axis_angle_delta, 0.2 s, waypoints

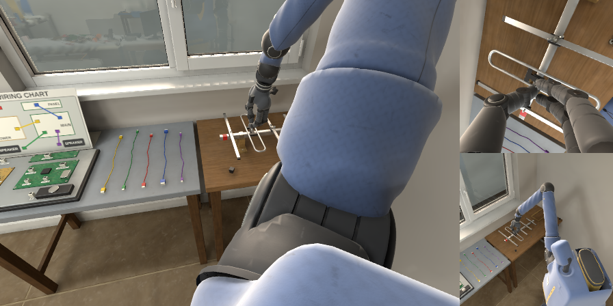R 372 -856 148, 21 -14 -97, -81 53 -25, 0, tips 0 -8 176, 15 9 178, -15 9 177. Base. Head -63 40. Camera 91 -85 654, 35 -68 -64, -89 -45 0

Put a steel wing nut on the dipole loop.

position: 0.0 -0.5 -0.4; rotation: -0.74 -0.36 -0.56 0.3; thumb: 0.0 1.0 -0.4; index: 0.0 -0.9 -0.4; middle: 0.0 -0.8 -0.3
base: 0.0 0.0 0.0
